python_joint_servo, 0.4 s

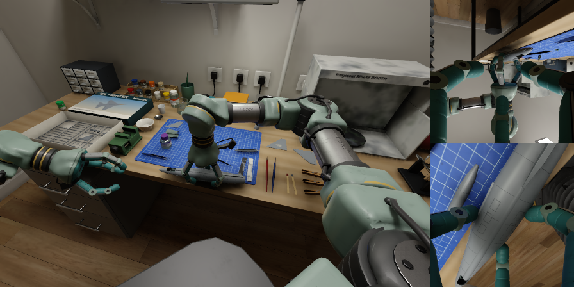R joints 85 45 -84 113 -130 115 70, 454 -211 27, 0 0 -100, -76 65 0, 60, tips 0 -39 142, 32 19 142, -32 19 142. L joints 66 22 -50 67 -101 109 14, 538 22 90, -32 -81 -50, 90 -8 -43, 52, tips 0 34 147, 29 -17 147, -29 -17 146. Torso joints 197. Camera 100 -43 493, 67 -39 -64, -50 -87 0
right.servo_j([1.482, 0.792, -1.468, 1.980, -2.277, 2.001, 1.224])
right.gripper.move(0.060)
right.move_thumb(0.000, -0.039, 0.142)
right.move_index(0.032, 0.019, 0.142)
right.move_middle(-0.032, 0.019, 0.142)
left.servo_j([1.150, 0.389, -0.868, 1.171, -1.756, 1.904, 0.251])
left.gripper.move(0.052)
left.move_thumb(0.000, 0.034, 0.147)
left.move_index(0.029, -0.017, 0.147)
left.move_middle(-0.029, -0.017, 0.146)
torso.move(0.197)

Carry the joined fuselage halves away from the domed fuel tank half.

right.servo_j([1.549, 0.824, -1.485, 1.837, -2.239, 2.015, 1.063])
right.gripper.move(0.045)
right.move_thumb(0.000, -0.036, 0.141)
right.move_index(0.031, 0.018, 0.141)
right.move_middle(-0.031, 0.018, 0.141)
left.move_index(0.030, -0.017, 0.146)
